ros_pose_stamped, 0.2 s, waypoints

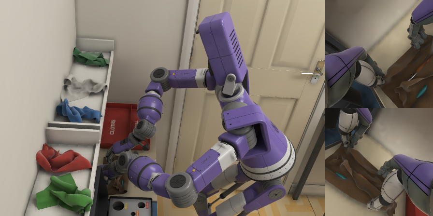R 530 0 44, 1 0 -100, 100 7 1, 73, tips 15 3 125, 21 91 126, 4 91 125, -13 91 122. L 588 135 47, 4 -1 -100, -95 31 -4, 0, tips 15 -38 125, 21 -52 126, 5 -50 126, -12 -47 122. Base. Camera 472 1266 1305, -7 -80 -59, -100 1 9
right_pose: {position: {x: 0.5295, y: 0.0005, z: 0.0444}, orientation: {x: 0.680, y: 0.733, z: 0.005, w: 0.005}}
right_gripper: {position: 0.0734}
right_thumb: {thumb_x: 0.0147, thumb_y: 0.0026, thumb_z: 0.1245}
right_index: {index_x: 0.0208, index_y: 0.0907, index_z: 0.1259}
right_middle: {middle_x: 0.0039, middle_y: 0.0912, middle_z: 0.1254}
right_ring: {ring_x: -0.0126, ring_y: 0.0914, ring_z: 0.1216}
left_pose: {position: {x: 0.5877, y: 0.1345, z: 0.0473}, orientation: {x: -0.587, y: 0.810, z: -0.016, w: 0.011}}
left_gripper: {position: 0.0000}
left_thumb: {thumb_x: 0.0155, thumb_y: -0.0383, thumb_z: 0.1253}
left_index: {index_x: 0.0210, index_y: -0.0521, index_z: 0.1262}
left_middle: {middle_x: 0.0046, middle_y: -0.0503, middle_z: 0.1261}
left_ring: {ring_x: -0.0123, ring_y: -0.0467, ring_z: 0.1217}
base: {forward: 0.0000, left: 0.0000, turn_left: 0.000}

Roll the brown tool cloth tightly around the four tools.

right_pose: {position: {x: 0.5178, y: 0.0100, z: 0.0304}, orientation: {x: 0.683, y: 0.730, z: 0.002, w: 0.003}}
right_thumb: {thumb_x: 0.0147, thumb_y: 0.0025, thumb_z: 0.1245}
right_index: {index_x: 0.0208, index_y: 0.0909, index_z: 0.1259}
right_middle: {middle_x: 0.0040, middle_y: 0.0909, middle_z: 0.1254}
right_ring: {ring_x: -0.0125, ring_y: 0.0916, ring_z: 0.1216}
left_pose: {position: {x: 0.5823, y: 0.1352, z: 0.0493}, orientation: {x: -0.565, y: 0.825, z: -0.017, w: 0.011}}
left_thumb: {thumb_x: 0.0169, thumb_y: -0.0592, thumb_z: 0.1174}
left_index: {index_x: 0.0201, index_y: -0.0394, index_z: 0.1213}
left_middle: {middle_x: 0.0046, middle_y: -0.0441, middle_z: 0.1231}
base: {forward: 0.0000, left: 0.0001, turn_left: 0.000}
